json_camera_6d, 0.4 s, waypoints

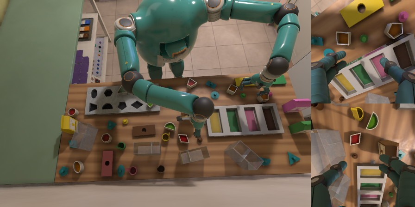R 175 98 802, 6 36 93, -11 -93 36, 68, tips 0 -43 145, 12 42 147, -12 42 147. L 498 -69 906, 7 33 94, 87 45 -22, 70, tips 0 44 145, 12 -44 147, -12 -43 146. Base. Camera 1841, -6 -35 -93
{"right": {"position": [0.175, 0.098, 0.802], "rotation": [-0.991, 0.129, 0.018, -0.114, -0.925, 0.362], "gripper": 0.068, "thumb": [0.000, -0.043, 0.145], "index": [0.012, 0.042, 0.147], "middle": [-0.012, 0.042, 0.147]}, "left": {"position": [0.498, -0.069, 0.906], "rotation": [0.496, -0.828, 0.260, 0.866, 0.449, -0.221], "gripper": 0.070, "thumb": [0.000, 0.044, 0.145], "index": [0.012, -0.044, 0.147], "middle": [-0.012, -0.043, 0.146]}, "base": [0.000, 0.000, 0.000]}

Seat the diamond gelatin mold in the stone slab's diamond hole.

{"right": {"position": [0.166, 0.114, 0.820], "rotation": [-0.950, -0.266, 0.165, 0.307, -0.895, 0.324], "gripper": 0.068, "thumb": [0.000, -0.043, 0.145], "index": [0.012, 0.043, 0.147], "middle": [-0.012, 0.042, 0.147]}, "left": {"position": [0.605, -0.074, 0.949], "rotation": [0.194, -0.925, 0.326, 0.979, 0.159, -0.130], "gripper": 0.070, "thumb": [0.000, 0.044, 0.145], "index": [0.012, -0.044, 0.147], "middle": [-0.012, -0.044, 0.146]}, "base": [0.000, 0.000, 0.000]}
